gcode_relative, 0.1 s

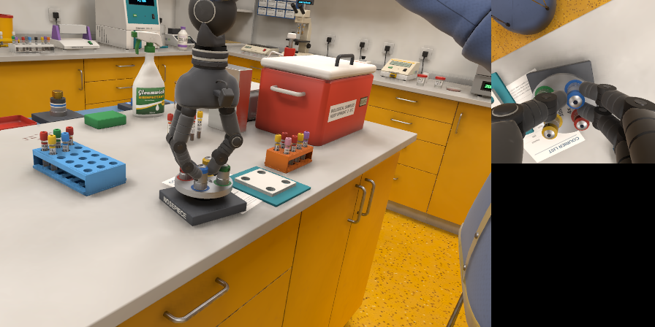R 625 40 101, -1 0 -100, 67 74 -1, 13, tips 0 -19 176, 15 17 178, -15 17 178. Base. Camera 298 658 380, 34 -87 -36, -91 -40 10

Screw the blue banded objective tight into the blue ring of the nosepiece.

G91 G1 X-0.3 Y-0.2 Z2.4 A-0.3 B0.1 C5.0 S16.0
M100 (thumb) 0.0 -2.4 0.2
M100 (index) 0.0 1.6 0.1
M100 (middle) 0.0 1.5 0.1
